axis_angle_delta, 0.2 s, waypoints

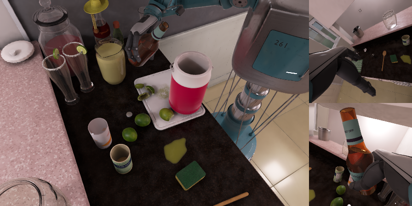R 439 -478 316, 51 24 -83, 81 -47 36, 46, tips 15 9 125, 21 67 125, 4 73 125. L 410 -11 595, 0 0 -100, -100 0 0, 96, tips 15 12 123, 21 -106 124, 4 -106 125. Camera 924 -229 808, -54 -22 -81, -40 91 2

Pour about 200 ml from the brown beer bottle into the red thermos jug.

right position: -2.1 1.3 -1.3; rotation: -0.75 -0.12 0.65 10.0; gripper: 3.2; thumb: 0.2 1.8 -0.1; index: 0.0 -1.6 -0.4; middle: 0.0 -0.8 -0.2
left position: 0.0 0.0 0.0; rotation: -0.33 -0.94 0.10 0.1
